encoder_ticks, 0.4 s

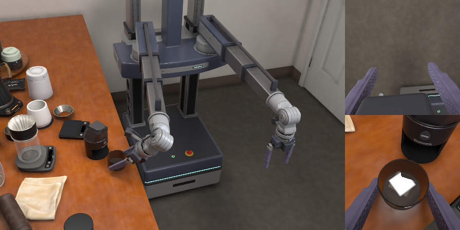R joints 11 170 186 -42 -111 112, 681 -447 793, -47 -55 -69, -75 66 0, 69. L joints 0 162 181 0 -90 0, 793 170 719, 0 0 -100, 0 -100 0, 80. Torso joints 469. Camera 1680 -610 1795, -74 27 -62, 32 95 4
2175,170,186,1567,787,3320,69,2048,162,181,2048,1024,2048,80,469

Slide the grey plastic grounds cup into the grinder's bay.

2187,164,180,1586,774,3342,63,2047,162,181,2048,1024,2048,80,469
